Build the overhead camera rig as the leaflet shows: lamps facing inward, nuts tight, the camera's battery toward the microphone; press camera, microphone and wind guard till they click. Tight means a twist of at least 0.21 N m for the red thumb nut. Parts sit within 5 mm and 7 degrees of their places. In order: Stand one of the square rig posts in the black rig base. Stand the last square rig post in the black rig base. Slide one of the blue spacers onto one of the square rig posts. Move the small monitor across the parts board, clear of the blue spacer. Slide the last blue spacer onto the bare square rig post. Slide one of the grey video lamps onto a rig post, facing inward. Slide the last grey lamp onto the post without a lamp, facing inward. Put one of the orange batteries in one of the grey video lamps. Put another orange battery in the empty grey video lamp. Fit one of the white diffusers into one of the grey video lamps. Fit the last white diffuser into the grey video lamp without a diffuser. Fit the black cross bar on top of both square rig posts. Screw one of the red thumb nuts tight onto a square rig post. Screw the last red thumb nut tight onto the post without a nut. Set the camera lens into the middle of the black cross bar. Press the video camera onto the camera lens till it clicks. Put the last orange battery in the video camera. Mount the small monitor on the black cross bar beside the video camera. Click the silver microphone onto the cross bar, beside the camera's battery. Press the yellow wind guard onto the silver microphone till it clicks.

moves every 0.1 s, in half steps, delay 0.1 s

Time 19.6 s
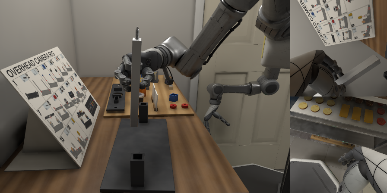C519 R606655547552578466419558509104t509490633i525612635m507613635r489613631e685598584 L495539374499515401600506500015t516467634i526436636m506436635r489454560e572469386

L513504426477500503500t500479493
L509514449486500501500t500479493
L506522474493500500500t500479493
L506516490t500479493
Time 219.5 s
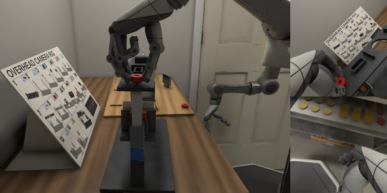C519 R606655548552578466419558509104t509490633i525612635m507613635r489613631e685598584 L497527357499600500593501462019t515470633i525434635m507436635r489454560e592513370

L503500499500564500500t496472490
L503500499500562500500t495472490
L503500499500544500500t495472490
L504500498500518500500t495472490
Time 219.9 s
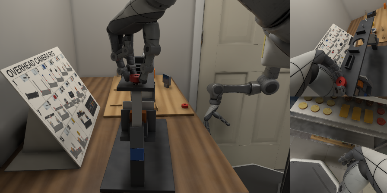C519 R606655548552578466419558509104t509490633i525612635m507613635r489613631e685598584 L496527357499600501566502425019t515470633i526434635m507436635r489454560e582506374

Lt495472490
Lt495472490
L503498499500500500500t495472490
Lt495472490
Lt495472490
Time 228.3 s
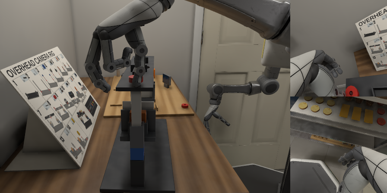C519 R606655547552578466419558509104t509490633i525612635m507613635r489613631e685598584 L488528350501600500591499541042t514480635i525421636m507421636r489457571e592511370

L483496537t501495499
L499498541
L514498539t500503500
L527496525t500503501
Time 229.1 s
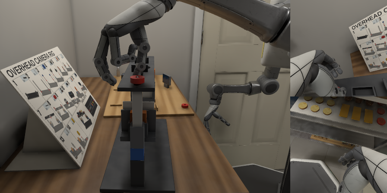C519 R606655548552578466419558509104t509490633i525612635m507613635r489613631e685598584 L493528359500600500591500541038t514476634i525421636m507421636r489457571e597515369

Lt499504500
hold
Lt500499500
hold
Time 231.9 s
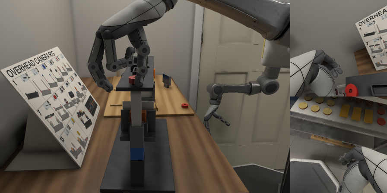C519 R606655547552578466419558509104t509490633i525612635m507613635r489613631e685597584 L489528349501600500591499541043t513481635i525421636m507421636r489457571e593512370

L476496525t501494499
L487496534
L498498538
L513496533t500502500
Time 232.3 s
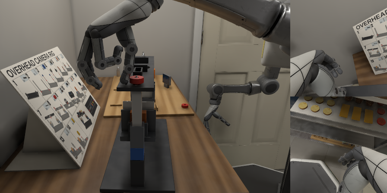C519 R606655548552578466419558509104t509490633i525612635m507613635r489613631e685597584 L485528356500600500591500541037t515474634i525421636m507421636r489457571e590511370

L524496526t500503500
L531498514
L534500501
L534498490t499504501
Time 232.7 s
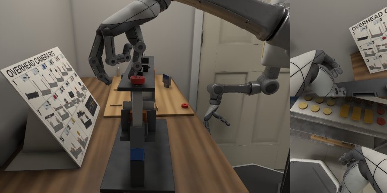C519 R606655548552578466419558509104t509490633i525612635m507613635r489613631e685597584 L491528359500600500591501541036t515474633i525421636m507421636r489457571e595514369

L531498479t499505501e522506494
L520500466t499505501e512496495
L508500458
L493498464
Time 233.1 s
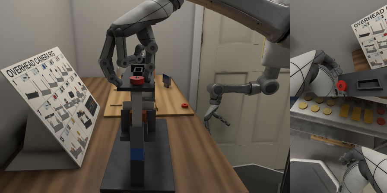C519 R606655547552578466419558509104t509490633i525612635m507613635r489613631e685598584 L494528353500600500591500541044t513481635i525421636m507421636r489457571e598514369

L482498475t501497500
L474496489t501496500
L472496500
L474496513t501495499
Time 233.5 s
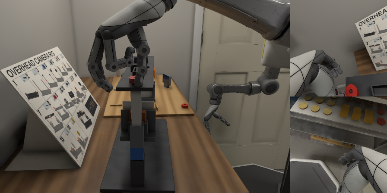C519 R606655547552578466419558509104t509490633i525612635m507613635r489613631e685598584 L489528349501600500591499541043t513481635i525421636m507421636r489457571e593512370

L477496524
L484498535t501497499
L498498538
L515496534t500502501
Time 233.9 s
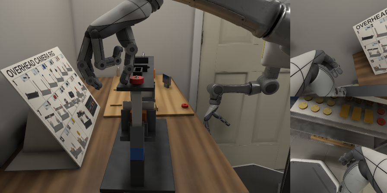C519 R606655548552578466419558509104t509490633i525612635m507613635r489613631e685598584 L485528356500600500591500541037t514475633i525421636m507421636r489457571e590511370

L524496526t500502501
L531498514t499503501
L536500502
L538498490t499504500
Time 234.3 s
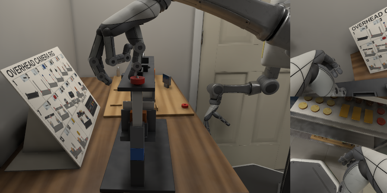C519 R606655548552578466419558509104t509490633i525612635m507613635r489613631e685598584 L491528359500600500591501541036t515474634i525421636m507421636r489457571e595514369

L538498483t499505500e527506493
L527498486t499505500
L512498491
Lt500499500
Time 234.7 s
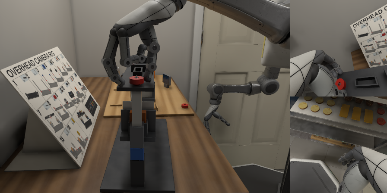C519 R606655547552578466419558509104t509490633i525612635m507613635r489613631e685598584 L496528357500600500591500541041t514479634i525421636m507421636r489457571e599515368

L501498503
hold
Lt500499500
hold
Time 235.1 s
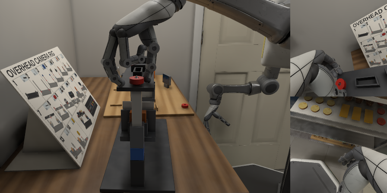C519 R606655547552578466419558509104t509490633i525612635m507613635r489613631e685598584 L495528357500600500591500541040t514477634i525421636m507421636r489457571e599515368

hold
L503496502
hold
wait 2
L506498501500496500500t500501500i500499500m500499500
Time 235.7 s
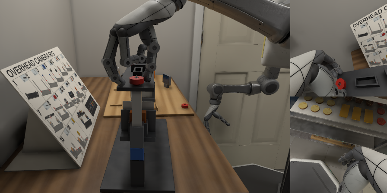C519 R606655547552578466419558509104t509490633i525612635m507613635r489613631e685598584 L495528357500600500591500541040t514477634i525421636m507421636r489457571e599515368

L509498501500490500500
L511498502500482500500
L511498502500472500500
L509498501500448500500
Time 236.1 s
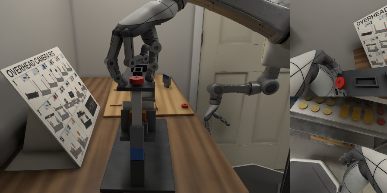C519 R606655547552578466419558509104t509490633i525612635m507613635r489613631e685598584 L497528357500600500585500553041t514478634i525420636m507420636r489457571e599515368

L504498500500422500500
L502498501500410500500
L501496503498416499500e448458514
L502496501498452499500
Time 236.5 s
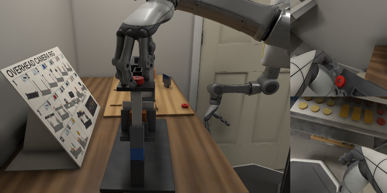C519 R606655548552578466419558509104t509490633i525612635m507613635r489613631e685598584 L497528357500600500539500592041t514478634i525421636m507420636r489457571e591510370

L504496500498490499500
L505496499500504500500
hold
hold
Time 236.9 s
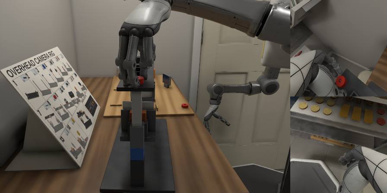C519 R606655547552578466419558509104t509490633i525612635m507613635r489613631e685598584 L497528357500600500535500594041t514478634i525420636m507420636r489457571e590509370

hold
hold
Lt500498500i500503500m500502500
Lt501495500i500506500m500506500
Lt501495500i500506500
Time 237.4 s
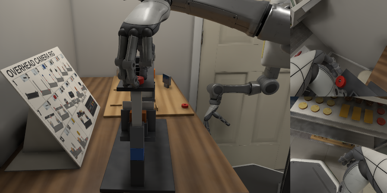C519 R606655547552578466419558509104t509490633i525612635m507613635r489613631e685598584 L497528357500600500535500594039t514477634i525422636m507422636r489457571e590509371

Lt501495500i500506500m500506500
Lt501496500i500506500m500506500
Lt501496500i500506500m500506500
Lt501496500i500507500m500506500
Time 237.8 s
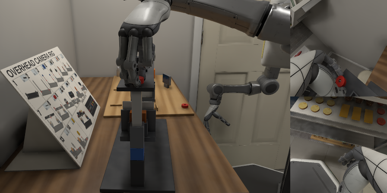C519 R606655547552578466419558509104t509490633i525612635m507613635r489613631e685598584 L497528357500600500535500594024t515471634i525430636m507430636r489457571e590509371

Lt500499500i500501499m500501499
L503498502t501488497i499507498m500506497r500500499
Lt502475491i498513495m499512494r500500497
Lt504466486i497519493m499517492
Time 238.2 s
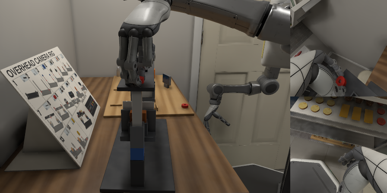C519 R606655547552578466419558509104t509490633i525612635m507613635r489613631e685598584 L497528357500600500535500594020t515468634i526432636m507432635r489457570e590509371

L503496502500506500500t503468486r500500497
L503496502500514500500t503468487i497519493m500517493r500500497
L504496500500536500500t503468487r500500497
L503496499500556500500t503468487r500500497
